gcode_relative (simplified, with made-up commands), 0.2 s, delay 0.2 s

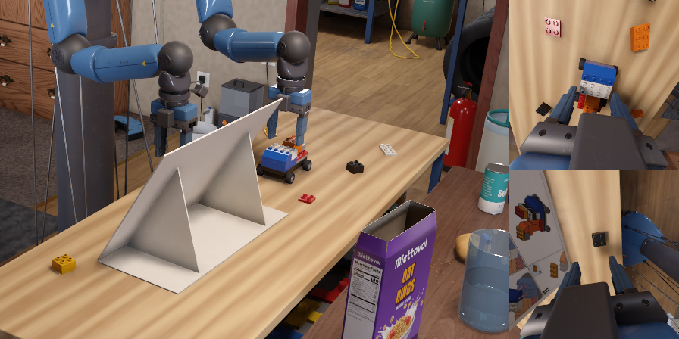R 444 -142 957, 1 0 -100, -95 -31 0, 54. L 519 148 962, 0 0 -100, -94 -33 0, 64. Base. Camera 1798 -1266 1687, -64 66 -39, 69 72 7

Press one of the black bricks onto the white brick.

T1 G91 G1 X-1.9 Y-5.5 Z-13.7
T2 G91 G1 X5.8 Y0.3 Z3.8 A0.0 B-0.1 C4.3 S53.8
